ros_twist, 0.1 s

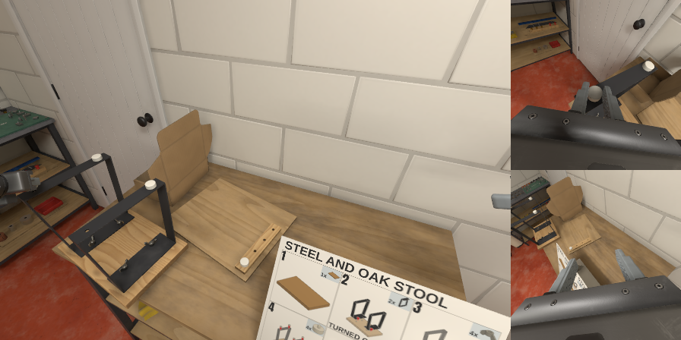R 482 -318 472, 58 58 -57, 71 -70 0, 70. L 516 693 305, 72 39 -58, 48 -88 0, 25. Base. Camera 135 16 723, 78 14 -60, 18 -98 0

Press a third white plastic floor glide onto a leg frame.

right_twist: {linear: {x: 0.000, y: 0.000, z: 0.000}, angular: {x: 0.00, y: 0.00, z: 0.00}}
right_gripper: {position: 0.070}
left_twist: {linear: {x: 0.000, y: 0.000, z: 0.000}, angular: {x: 0.00, y: 0.00, z: 0.00}}
left_gripper: {position: 0.000}
cmd_vel: {linear: {x: 0.000, y: 0.000}, angular: {z: 0.00}}
